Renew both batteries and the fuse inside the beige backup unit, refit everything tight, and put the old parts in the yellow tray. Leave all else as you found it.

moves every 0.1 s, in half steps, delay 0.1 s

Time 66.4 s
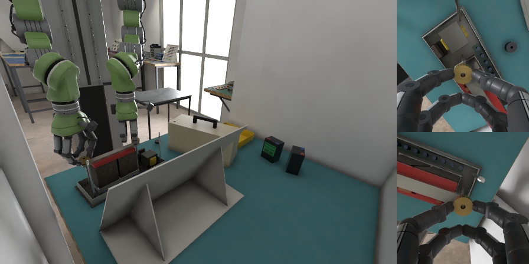C527 R414589372500600500468500405020t518483646i518519646m482504642r482494642e364531431 L442589403501600500527500404020t519518646i518482645m482495641r482505641e426523479

Rt500522490i500469485m500484491 L501498504500500500500t500471486r500476485
Rr500516491
Rt500522491i500470486
Rt500517494i500477491m500488494r500512494 Lt500478490i500530486m500519489r500481489
R502498503499506498500t500506498i500492497m500496498r500504498 L501498504500506500500t500492497i500511496m500507497r500493497
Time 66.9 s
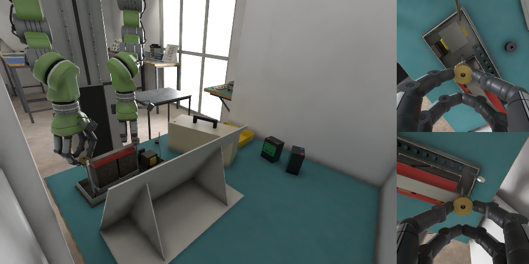C527 R414589372500600500468500405021t518482646i518519646m482504642r482494642e364531431 L442589403500600500527500404020t519518646i518482645m482495641r482505641e426523479

R503498505499516498500t500499500i500501500m500501500r500499500 L499498506500516500500t500501500i500499500m500499500r500501500
R506498508500546500500i500501500m500501500r500499500 L500498510500546500500t500501500i500499500
R509498513500580500500t500498500i500501500m500502500r500499500 L501498516500580500500t500501500i500499500m500499500r500501500
R510500515498604501500t500498499i500501500m500502500r500498500 L504500519500604500500t500502500i500499500m500499500r500501500
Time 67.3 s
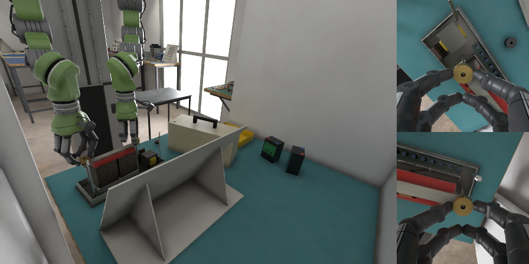C527 R414589372500600500454500411025t518480647i518521647m482506642r482492643e364532431 L442589404500600500512500401025t519520646i518479646m482493642r482507642e426523480

R513500515498616501500t500496499i500504500m500507501r500493501 L505500521500616500500t500503500i500497500m500497500r500503500
R515498511500622500500t500497500i500504500m500512503r500489502 L508498519500622500500
R517498508500622500500m500513503r500489503 L511498517500622500500m500493502r500508502
R517498503500614500500i500501500m500510503r500491503 L513498513500614500500t500500499i500501500m500491503r500509503
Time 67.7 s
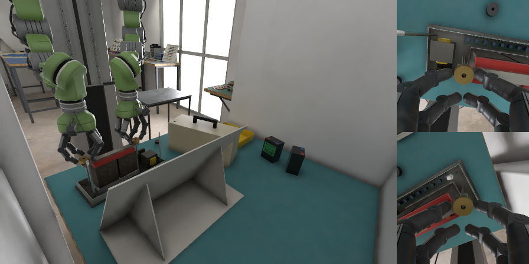C527 R417589375500600500404500471032t518477646i518525647m482512643r482486644e365534431 L443589408500600500437500422030t519523647i518477646m482491642r482509642e426522483

R516498499499598498500i500498500m500507502 L514500510500598500500t500499500i500501500m500490503r500510503
R509498499499560498500 L508498504500560500500t499500500i500500501m500492502r500508502
R502500503500522500500 Lt500500501m500494502r500506502
R499498503r500499500 L499498503i500499500m500496501r500504501
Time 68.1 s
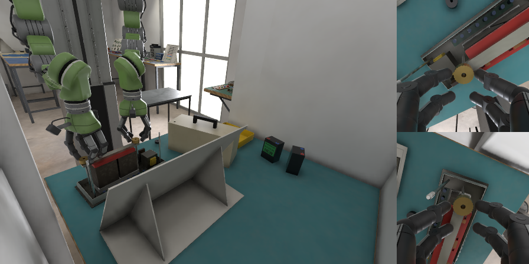C527 R420589375500600500407500537032t518476647i518524647m482522646r482477647e367536430 L446589409500600500402500478030t518523646i518477646m482481645r482519645e426520484

hold
Rt500503500i500497500m500497500r500503500 Lt500497500i500504500m500502501r500498501
Rt500505500i500495500m500495500r500505500 Lt500494499i500505500m500505500r500496500
R499500503t500505500i500495500r500505500 Lt500494500
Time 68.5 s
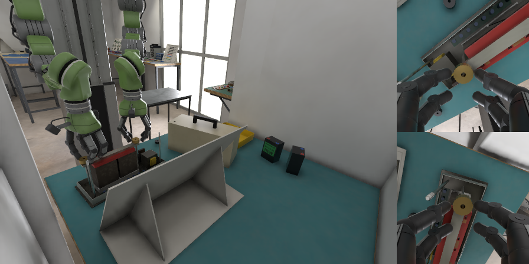C527 R420589375500600500408500538030t518477647i518523647m482523647r482477647e367536430 L446589409500600500402500479030t519523647i518477647m482477647r482523646e426520484

Rt500505500i500495500m500495500r500505500 Lt500499500i500505500m500505500r500495500
Rt500507498i500489497m500490497r500510497 Lt500492497i500511496m500511496r500490496
Rt500521490i500469485m500471485r500529485 Lt500478489i500531484m500529485r500471485
R498500504500494500500t500533481i500455470m500459472r500541472 L498500501500494500500t500466480i500545470m500541471r500459472
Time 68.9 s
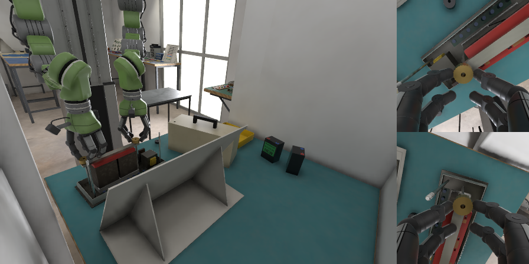C527 R420589375500600500408500538023t518481647i518520647m482516646r482484646e367536430 L446589409500600500402500479024t519520647i518481647m482484646r482516646e426520484

R492498503500460500500t500531482i500456472m500469478r500531478 L493498500500460500500t500466480i500545470m500533476r500467477
R486496505500420500500t500531484i500457475m500473483r500527483 L489498498500420500500t500466481m500530479r500470480
R482496502500392500500t500529485i500458476m500474485r500526484 L485496493499392498500m500530480
R480496499500380500500i500459476 L486496490499380498500t500467482
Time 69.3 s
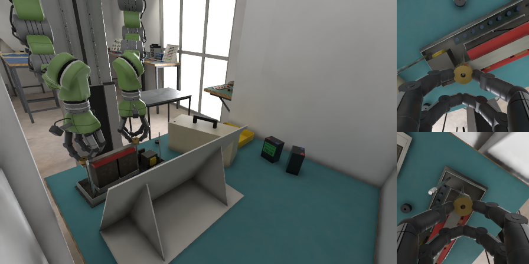C527 R419589375500600500401500511020t518483646i518519646m482505641r482495641e366535431 L445589409500600500412500453020t518518646i518482646m482496640r482505640e426521484

R481496494500378500500t500528486i500459477m500475485r500525485 L491498487498376501500i500545472m500529480r500471481e500506486
R484498491500378500500t500527487i500461479m500477486r500523486e499490498 L493496486498376501500t500468483i500544473m500529481r500472482e500502483
R488498489500384500500t500525488i500463480m500479487r500522487e498490497 L497496485500384500500t500469483i500543473m500528481r500473482
R492496488500398500500t501524488i500465481m500480488r500521488e501490494 L501498487500398500500t500470484i500542475m500527482r500474483
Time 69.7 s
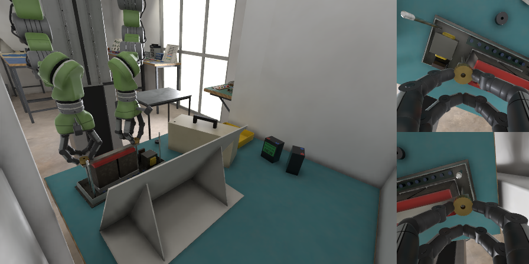C527 R415589374500600500427500431020t518483646i518519646m482505642r482495642e364533431 L442589406500600500479500402020t518518646i518482646m482496641r482505641e426522481

R495496493500436500500t501523489i500466483m500481489r500519489e501492494 L501498494500436500500t500470485i500541476m500526483r500474484
R499498498m500482490e501498497 L500496500499474498500t500471485i500540476m500525483r500475484
R501498502499496498500t500523490i500467484r500519490e502500499 Li500540477m500525484r500475485
Re502500499 Lt501472486i500539478m500524485r500476485
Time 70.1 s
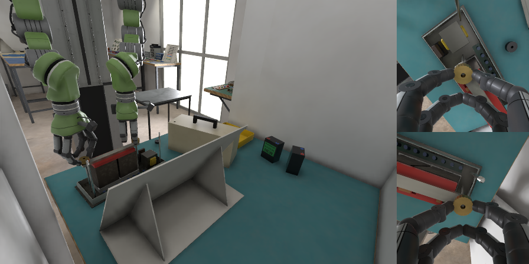C527 R413589372500600500468500405020t519482646i518519646m482505642r482495642e364531431 L442589403500600500527500404020t518518646i518482646m482496641r482505641e426523479

Rr500518490
Rt500517493i500475489m500487493r500514493 L501498504500502500500t500478490i500530485m500518489r500481489
R502496503500508500500t500506498i500491497m500495498r500505498 L501498504500506500500t499492497i500511496m500507497r500493497
R503496505500518500500t500499500i500501500m500501500r500499500 L500498507500516500500t499500500i500500501m500499500r500501500
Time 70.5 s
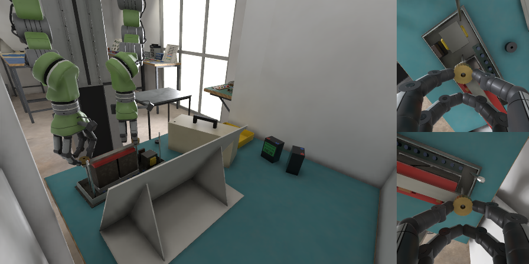C527 R413589372500600500468500405021t519482646i518519646m482505642r482494642e364531431 L442589403500600500527500404020t519518646i518482646m482495642r482505641e426523479

R506498508498548501500i500501500m500501500r500499500 L500498510500548500500t500501500i500499500
R509498513498580501500t500499500i500501500m500501500r500499500 L499498516500580500500t500501500i500499500m500499500r500501500
R513498515500604500500t500499500i500502500m500502500r500498500 L502498521500604500500t500502500i500498500m500499500r500502500
R515498514500616500500t500496500i500504500m500507501r500493501 L506498520500616500500t500503499i500497499m500497500r500503500
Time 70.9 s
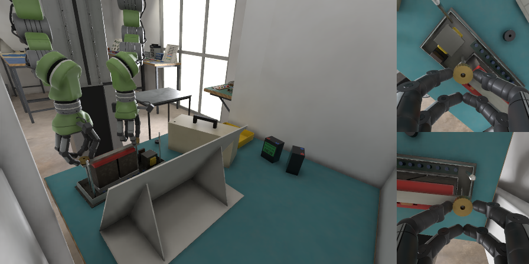C527 R415589373500600500440500420026t518480647i518521647m482507643r482492643e364532431 L442589405500600500495500400026t518521646i518479647m482493642r482507642e426523480

R515500511500622500500i500505500m500512502r500488502 L510500518500622500500t500503499
R517500508499622498500t500498500i500503500m500512503r500488503 L511500517500622500500t500502500i500499500m500495501r500505501
R517498503497612499500i500499500m500510503r500491503 L513498513500612500500t500500501m500490503r500509503
R513498501500596500500r500494502 L512498511500596500500i500500501m500489504r500511504
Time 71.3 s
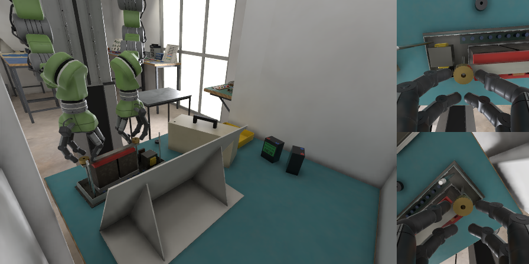C527 R418589375500600500400500493034t518476647i518526647m482517645r482483645e365535431 L444589408500600500422500438031t518524646i518477646m482490642r482511642e426521483

R507498500500560500500m500504501 L509498506500560500500m500490503r500509503
R503498501500524500500 Lr500506502
Lm500496501
Lr500502501
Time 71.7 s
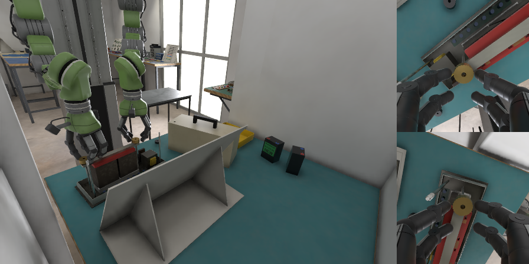C527 R420589374500600500408500539031t518476647i518524647m482523647r482477647e367536430 L446589409500600500402500480031t518524647i518477647m482479646r482521646e426520484

Rt500503500i500497500m500497500r500503500 L499498503500500500500t500497500i500504500m500502500r500498500
Rt500506500i500495500m500495500r500505500 Lt500495500i500506500m500505500r500495500
R499500503i500495500r500505500 L499500503t500495500
Rt500506500i500495500m500495500r500505500 Lt501500500i500505500m500505500r500495500
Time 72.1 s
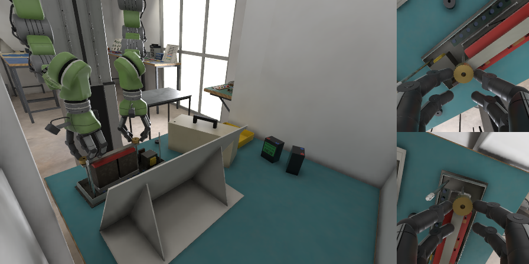C527 R420589374500600500408500538025t518480647i518521647m482520647r482480647e367536430 L446589409500600500402500480025t518521647i518480647m482480647r482520647e426520484

Rt500507497i500490497m500491497r500509497 Lt500492497i500512496m500510497r500490497
Rt500522490i500470485m500472486r500528486 Lt500478490i500531484m500528486r500472486
Rt500533481i500455471m500460473r500540473 Lt500466481i500545469m500541472r500459472
Rt500531483i500457473m500469479r500531479 L498498501t500465480i500546468
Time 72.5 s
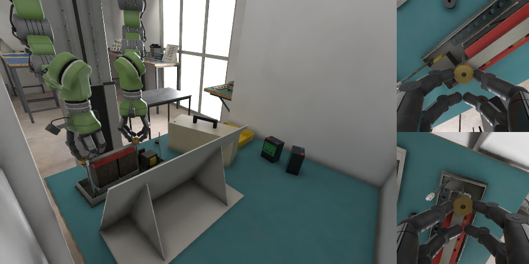C527 R420589375500600500408500538021t518482646i518519646m482506641r482495641e367536430 L446589409500600500402500479021t518519646i518482646m482494642r482505642e426520484

R498498504500494500500t500530484i500458475m500474484r500526483 L498498501500494500500t500466481i500545470m500530479r500470479
R493498505500458500500t500529485i500459477m500476486r500525485 L493496500500458500500t500467482i500545471m500529481r500471481
R486498505500420500500i500460477 L488496496500418500500
R482496502500392500500t500528486i500460478r500524486 L484496491499392498500
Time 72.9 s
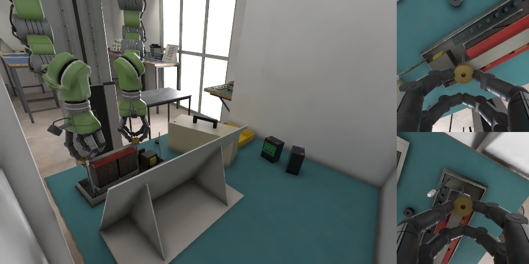C527 R419589375500600500402500519020t519483646i518519646m482505641r482495641e366536430 L445589409500600500408500461020t518519646i518483646m482495641r482505641e426520484

R480498499500382500500t500527486i500461479m500477486r500523486 L485496489499382498500t500468483i500544472m500528481r500472481
R481498494500378500500t500526487i500463480m500478487r500522487 L490498485498378501500t501469484i500543473m500527482r500473482
R484498491500378500500t500525488i500464481m500480488r500521488 L493498483498378501500i500542474m500526483r500474483
R488498489500384500500i500465482m500480489r500520488 L497496485500384500500t501470485i500541475
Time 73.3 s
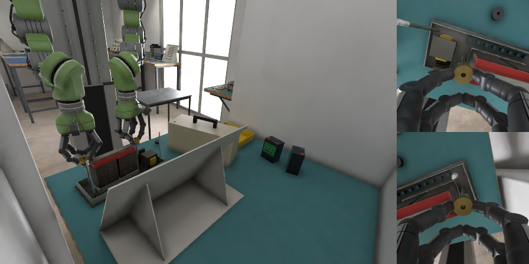C527 R415589374500600500420500440020t519483646i518519646m482505641r482495642e364534431 L442589406500600500468500405020t518518646i518482646m482495641r482505641e426523482

R491498487500398500500m500481489 L500496486500398500500i500541476m500525484r500475484
R495498493500436500500t499524489m500481490r500519489 L502498492500436500500t500471485
Ri500466483 L502498499499474498500t500471486i500540477m500524485r500476485
Lt500472486
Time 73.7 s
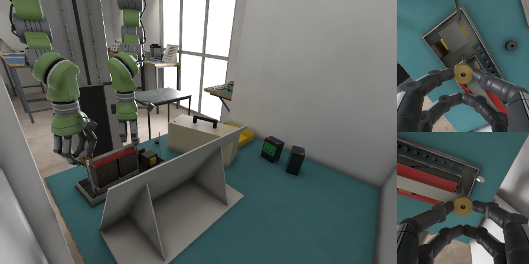C527 R414589372500600500468500405020t519483646i518519646m482505642r482495642e364531431 L442589403500600500527501404020t519518646i518482646m482495641r482505641e426524479

Rm500482490r500518490
Rt500523489i500467484 Lt500473487i500539478m500523486r500477486
hold
R501498502500502500500t500512496i500483494m500491496r500509496 L501498504500504500500t500486495i500521492m500512494r500488494
R501498504500508500500t500500501i500499500m500499500r500501500 L501498504500510500500t501500500i500501500m500501500r500499500
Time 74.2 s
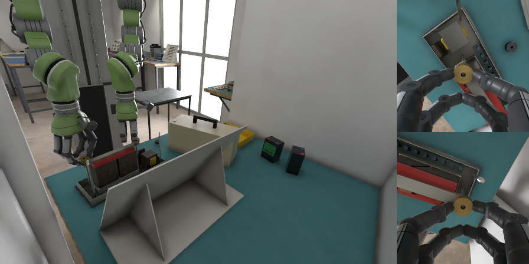C527 R414589372500600500468500405021t518482646i518519646m482505642r482495642e364531431 L442589403500600500527500404020t519518646i518482646m482495642r482505642e426524479

R502498506500530500500t500499500i500501500m500501500r500499500 L500498507500530500500t500501500i500499500m500499500r500501500
R505498511498564501500t500499500i500501500m500501500r500499500 L501498512500562500500t500501500i500499500m500499500r500501500
R510498515498594501500t500499499i500501499m500502499r500499499 L502498518500592500500t499501499i500499499m500499499r500501499
R513500515500612500500t500499499i500502499r500498499 L505498521500612500500t500502499i500499499m500498499r500502499
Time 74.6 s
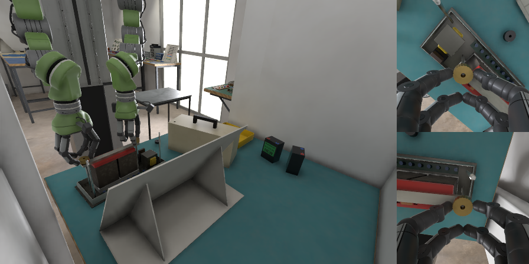C527 R415589373500600500440500420026t518479647i518522647m482507643r482493643e364532431 L443589405500600500496500400026t519521646i518479647m482493642r482507642e426524480

R515498511499620498500t500496500i500504500m500510502r500489502 L506500520500620500500t500504500i500497500m500497500r500503500
R517498508497622499500t500497500i500505500m500512503r500487503 L510500518500624500500t500503500
R518498505500618500500i500502501m500512504r500488504 L513498515500620500500i500498500m500495501r500505501
R516498501500608500500i500499500m500508502r500492502 L513498513500608500500t500499500m500490503r500510503
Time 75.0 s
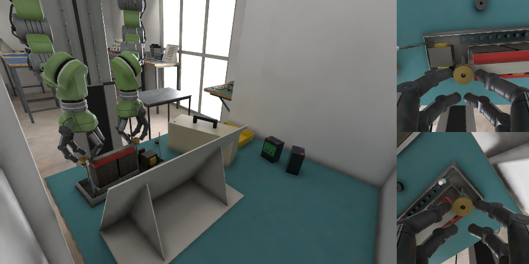C527 R418589375500600500400500493033t518477647i518526646m482517644r482483644e365535431 L444589408500600500421500438032t519524646i518477647m482490642r482510642e426522483

R512498499500578500500e508506494 L510500508500578500500m500489504r500511504e504478499
R506500501500538500500m500503501r500497501 L505500504500538500500t500499501m500491503r500509503
Ri500499500 Lm500494502r500506502
hold
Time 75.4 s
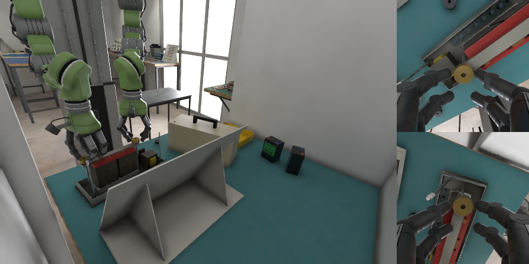C527 R420589374500600500408500538032t518477646i518524646m482523646r482477646e367536430 L446589409500600500402500479031t519523646i518476646m482479646r482521646e426519484

L498498501500500500500
hold
L499498503r500501500
Rt500505500i500495500m500495500r500505500 Lt500494500i500505500m500505500r500495500
hold
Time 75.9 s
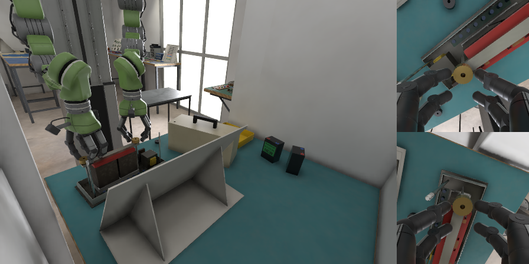C527 R420589375500600500408500538031t518477646i518524646m482524647r482476647e367536430 L446589409500600500402500480031t519523647i518476646m482477646r482523646e426519484

Rm500495500r500505500 Lt500494500
Rt501500500i500501500m500495500r500505500 Lt500498499i500501500
R499498503t500514495i500480492m500481492r500519492 Lt500484494i500521492m500519492r500481492
Rt500528486i500462479m500464479r500537479 Lt500472485i500538478m500536479r500464479
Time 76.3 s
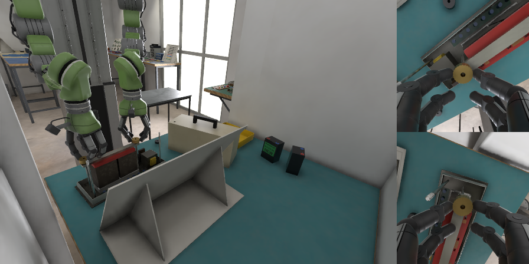C527 R420589375500600500407500538025t518480647i518521647m482518647r482482647e367536430 L446589409500600500402500480024t519520647i518479647m482482646r482518646e426519484

Rt500537478i500451466m500457467r500544467 Lt500465479i500547469m500542471r500458471
Rt500534479i500454468m500468476r500532476 Lt500468481i500543472m500528481r500472481
R495496503500480500500t500534481i500454470m500469479r500531478 L497498502500478500500t499470483i500541475m500525484r500475484
R489496505500440500500t500533482i500455471m500470480r500530479 L492498498500438500500t499471485i500540477m500524485r500476485
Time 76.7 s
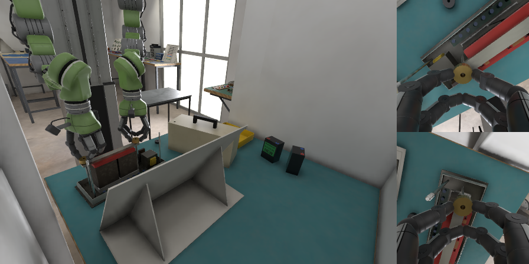C527 R420589375500600500407500538020t518483646i518519646m482505640r482496641e367536430 L446589409500600500402500480020t519517646i518481646m482495640r482505640e426519484

R483496504500404500500 L487496495500404500500
R481496501500386500500t501532482i500456472m500471480r500529480 L487496492499384498500
R482496498499380498500t501531483i500456473m500472481r500528481 L488498489499376498500
R483496492499376498500t500531484i500457474m500473482 L491498487500376500500
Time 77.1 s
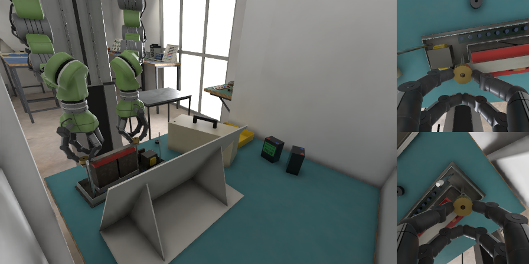C527 R417589375500600501402500480020t518483646i518519646m482505641r482495641e365535431 L444589408500600500430500428020t518518646i518481646m482495641r482505641e426521483

R486496490500380500500 L495496486500380500500t501472485i500539478m500523486r500477486
R489496488498388501500t500530484i500458475r500527482 L498498487500386500500i500538478
R493496490498416501500m500474483 L500498490499416498500
R498496497499458498500i500459476r500526483 L501496497497456499500t500473486
